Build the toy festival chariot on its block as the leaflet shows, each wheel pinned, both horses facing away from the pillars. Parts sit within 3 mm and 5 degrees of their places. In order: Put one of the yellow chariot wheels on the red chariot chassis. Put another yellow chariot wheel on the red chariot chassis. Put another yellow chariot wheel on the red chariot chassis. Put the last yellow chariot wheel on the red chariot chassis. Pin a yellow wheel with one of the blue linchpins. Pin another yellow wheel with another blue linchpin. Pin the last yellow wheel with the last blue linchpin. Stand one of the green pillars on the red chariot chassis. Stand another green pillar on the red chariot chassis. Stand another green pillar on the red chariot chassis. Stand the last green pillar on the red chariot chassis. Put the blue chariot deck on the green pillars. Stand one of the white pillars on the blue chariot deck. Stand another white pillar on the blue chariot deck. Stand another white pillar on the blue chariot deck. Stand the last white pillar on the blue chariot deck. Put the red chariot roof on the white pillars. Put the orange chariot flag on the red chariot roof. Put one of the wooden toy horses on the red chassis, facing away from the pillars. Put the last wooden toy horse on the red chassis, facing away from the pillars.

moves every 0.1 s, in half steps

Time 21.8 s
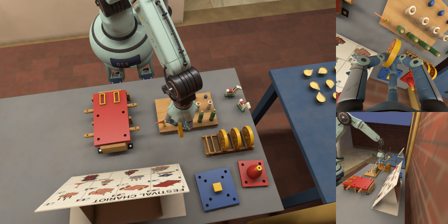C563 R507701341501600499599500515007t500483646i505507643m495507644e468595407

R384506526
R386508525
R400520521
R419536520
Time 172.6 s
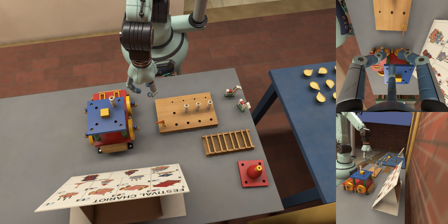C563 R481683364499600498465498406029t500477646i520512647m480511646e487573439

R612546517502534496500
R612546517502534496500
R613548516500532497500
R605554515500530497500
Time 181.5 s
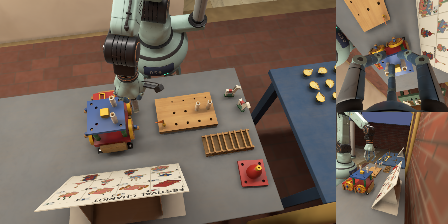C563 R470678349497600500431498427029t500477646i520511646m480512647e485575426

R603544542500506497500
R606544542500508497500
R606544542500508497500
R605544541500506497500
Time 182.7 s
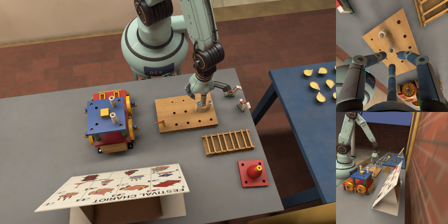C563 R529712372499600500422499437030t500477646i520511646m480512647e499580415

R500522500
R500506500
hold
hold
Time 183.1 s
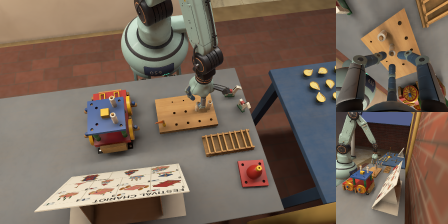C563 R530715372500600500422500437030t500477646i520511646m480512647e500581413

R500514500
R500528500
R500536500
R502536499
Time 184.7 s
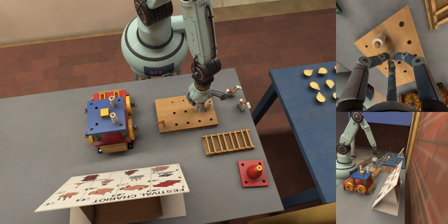C563 R530725372500600500422500437016t500484647i514508647m487507648e505586406

Rt500507496i491495495m509495495
R500500500t500515492i483490489m518490488
Rt500520488i476487482m524486481
Ri477487484m523487483
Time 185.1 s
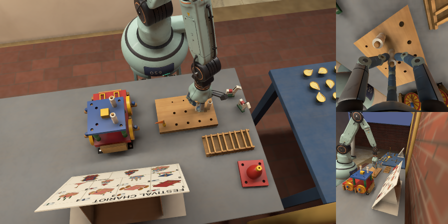C563 R530725372500600500422500437012t500485646i513507646m489507646e505586406

Rt500519490m522487484
Rt500518490
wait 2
R500478500
R500454500
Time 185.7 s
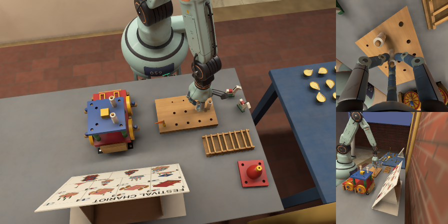C563 R530722372500600500422500437012t500486646i513507646m489507646e504585407

R494426499
R486408495500504500500
R459410486500514500500
R429420477500522500500
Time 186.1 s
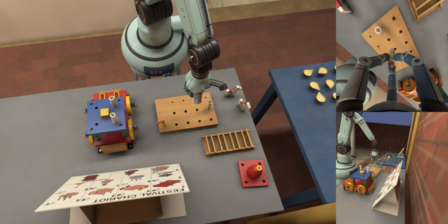C563 R523703370501600499418500443012t500486646i513507646m489507646e495578421

R407436468501528502500
R396446464501534502500
R392450462501534502500
R392452462501534502500
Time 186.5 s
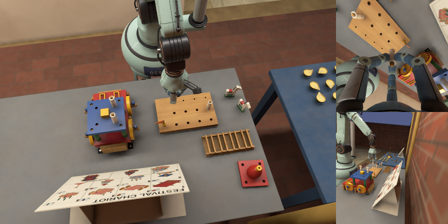C563 R501691362501600500407501464012t500486646i513507646m489507646e488575430

R388452460500536503500
R387452461500536503500
R389452462500534503500
R392452462500534503500
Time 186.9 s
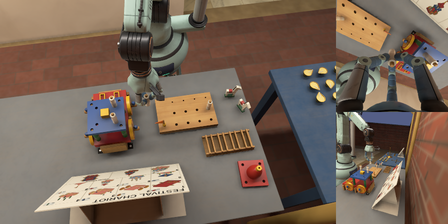C563 R476680354501600499401501490012t500486646i513507646m489507646e486574430

R389450462501534502500
R389452462501534502500
R388452460501534504500
R391452460500534503500
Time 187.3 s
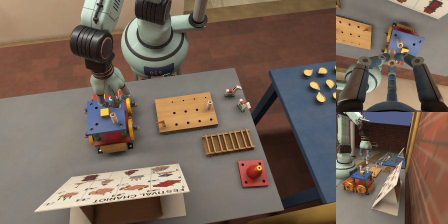C563 R453669346501600500401501515012t500486646i513507646m489507646e482576424

R396460464500534503500
R406474469501530502500
R429510477501522502500
R457548483500512503500
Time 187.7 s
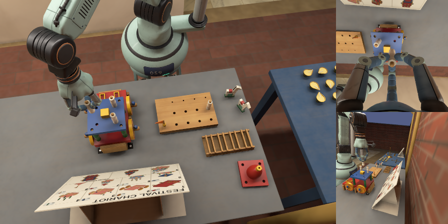C563 R435667340501600500406501534012t500486646i513507646m489507646e475580415

R478576492500506503500
R494588499
R501574502
R502548499
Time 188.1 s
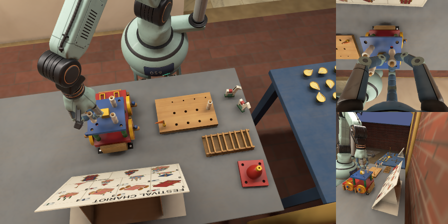C563 R433684339500600500407500536012t500486646i513507646m489507646e472583408

R500522500
hold
R501500502
hold
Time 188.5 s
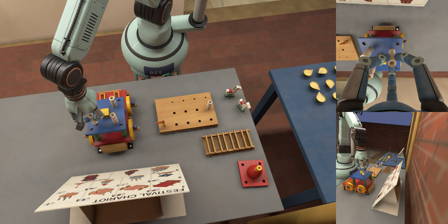C563 R433686339500600500407500536012t500486646i513507646m489507646e471583408

R500502500
R500504500
R500508503497500500500
R500510503
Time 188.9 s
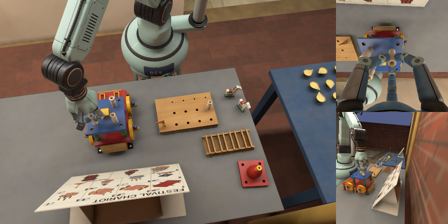C563 R433687339500600499407500536012t500486646i513507646m489507646e471583408

R501510502
R500510500
R500510500
R500510500
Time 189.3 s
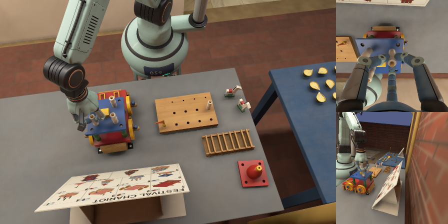C563 R433689339500600499407500536012t500486646i513507646m489507646e471584407

R500508500t500518491i477486484m521486484
R500508500
R500508500
R500506500
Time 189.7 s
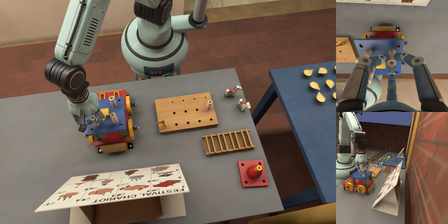C563 R433691339500600499407500536012t500485646i513507646m489506646e471584406

hold
hold
R500500500
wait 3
Rt500511495i486491492m513492492
Rt500502499i497498499m502498499
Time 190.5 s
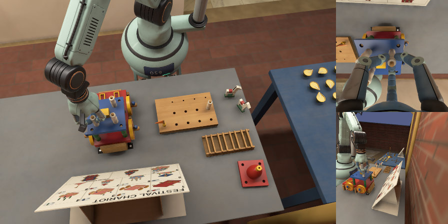C563 R433691340500600499407500536012t500485646i513507646m489506646e471584407

Rt500498500i501501500m499501500
Rt500496500i503502500m497502500
Rt500494500i506503500m494504500
Rt500493500i506504500m493504500
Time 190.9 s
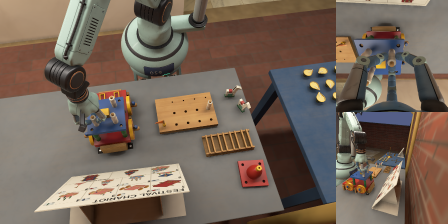C563 R433691340500600499407500536018t500482647i515509646m486508646e471584407

Rt500496500i504502500m495503500
Rt500499500
hold
hold
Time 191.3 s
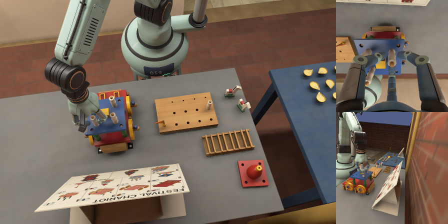C563 R433691340500600499407500536029t500477647i520511646m481511646e471584406

R500480500
R502456499
R504432502500498500500
R512420506502492499500
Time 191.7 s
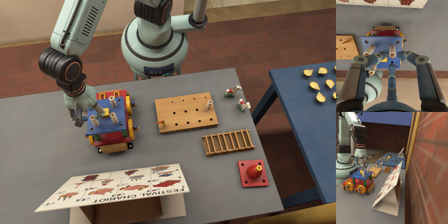C563 R434679340500600498406500534029t500477647i520511646m481511646e472582410

R537444512502476499500
R563480520500460500500
R589510527501444502500
R604532533501432502500
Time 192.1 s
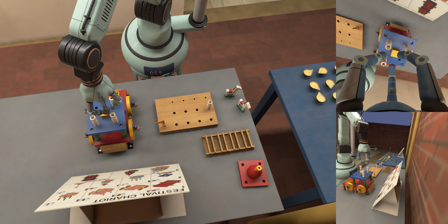C563 R447676344499600499400500507029t500477647i520511646m481511646e479578418

R614542536500426500500
R612544537502426499500i500501500
R612544537502426499500
R614544536500426497500
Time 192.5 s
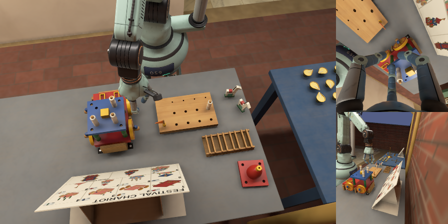C563 R474686352499600499415498447029t500477647i520512646m480511646e485576425

R615544538500426497500
R614544536502426499500
R614542536502426499500
R617544536500426497500
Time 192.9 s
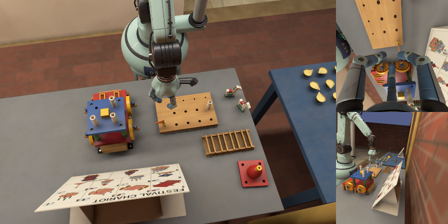C563 R500695360499600499457499410029t500477647i520512646m480511646e488575426

R615544535500426497500
R615544535502424496500
R615544535502424496500
R614544536502428499500
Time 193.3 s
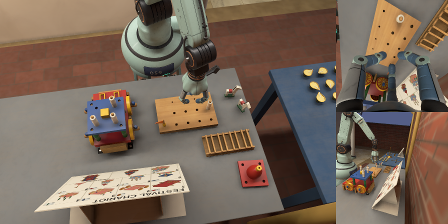C563 R522704367499600500505500400029t500477647i520512646m480511646e494577421

R606542532502432499500
R590540529502442496500
R559538518502462496500
R528534506500482497500
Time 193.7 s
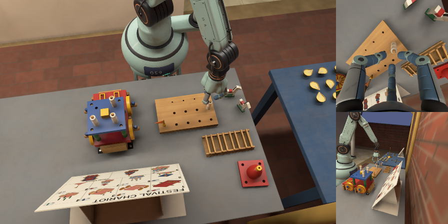C563 R541714374499600500547500412029t500477647i520512646m480511646e504582414

R511522501
hold
hold
R499500498500500500500
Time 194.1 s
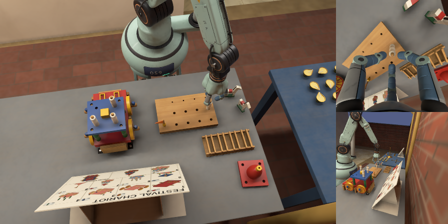C563 R542715374500600500548500412029t500477647i520512646m480511646e506583412

hold
R500502500
R500514500
R500526497
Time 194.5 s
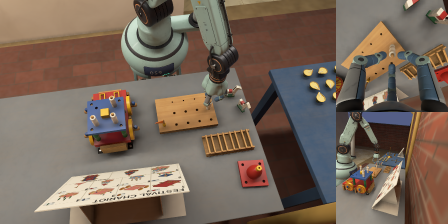C563 R542717374500600500548500412029t500477647i520512646m480511646e506583411

R500534497
R502536499
R500530500
R500522500
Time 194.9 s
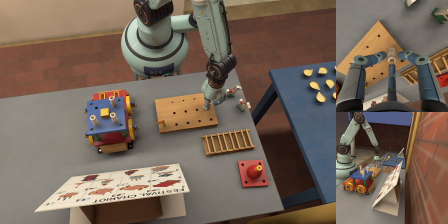C563 R542724373500600500548500412029t500477647i520512646m480511646e510587407

R500512500
hold
hold
Rt500505500i496497500m504498500
hold
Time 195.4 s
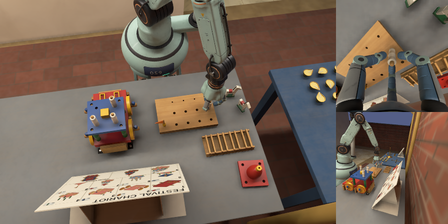C563 R542725373500600500548500412028t500478647i519512647m481511646e511588406

Rt500505500i496497500m504498500
Rt500505500i496497500m504498500
Rt500505500i496498500m504498500
Rt500505500i496498500m504498500
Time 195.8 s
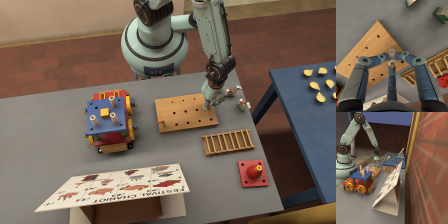C563 R542725373500600500548500412016t500485647i515508647m485509647e511588406

Rt500501499i498499499m501499499
Rt500508496i489494494m510494494
Rt500515492i481489488m518489488
Rt500519489i476486483m523487484
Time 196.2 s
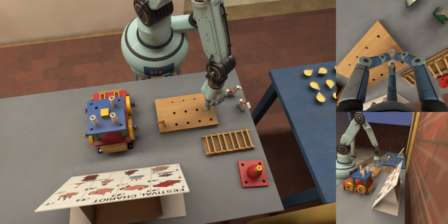C563 R542725373500600500548500412013t500486646i513508646m487508646e511588406

Ri477487484
Ri478487485
hold
hold
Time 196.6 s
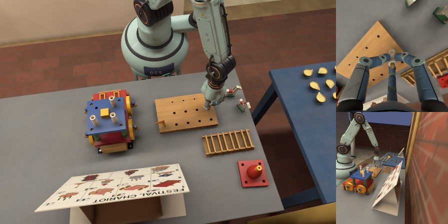C563 R542725373500600500548500412012t500487646i512508646m487508645e511588406

R500480500
R500456500
R496428501500498500500
R487410500
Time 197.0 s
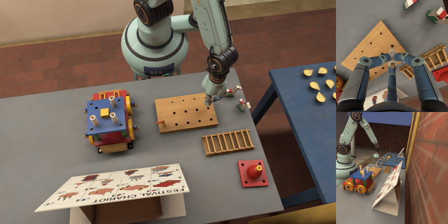C563 R541714373500600500549500413012t500487646i512508646m487508645e506583412

R460412493500494500500
R430424488500486500500
R405438485501482502500
R392452485501482502500
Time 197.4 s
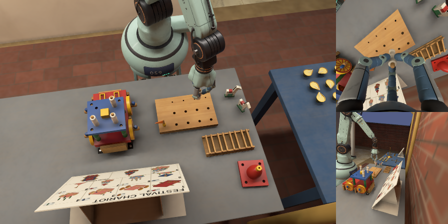C563 R525698371501600500557499418012t500487646i512508646m487508645e493576425

R387456484501480502500
R387458484501478502500
R387458481500480503500
R386456480500480503500
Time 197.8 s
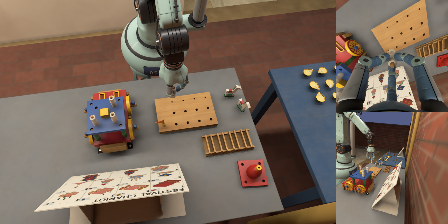C563 R500688367501600500569499428012t500487646i512508646m487508645e486574435

R385456482500478503500
R385456482500478503500
R387456481500480503500
R384458481500480503500
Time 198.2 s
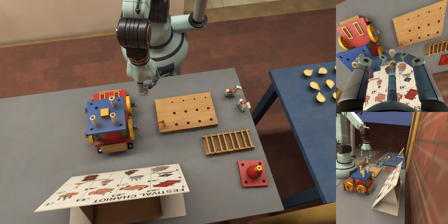C563 R475678363501600500580499440012t500487646i513507646m487508645e487573439

R386458480500480503500
R384456481501480504500
R385456482501480504500
R385458482501480502500m521486486
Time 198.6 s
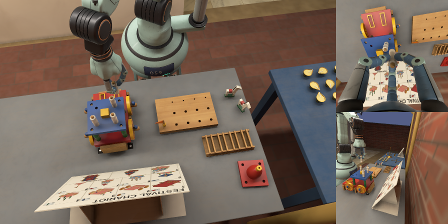C563 R453669360501600499587499451012t500487646i513507646m487508645e486574434

R393466482501480502500
R404482483500482503500
R430516488500488503500
R457552493500492503500
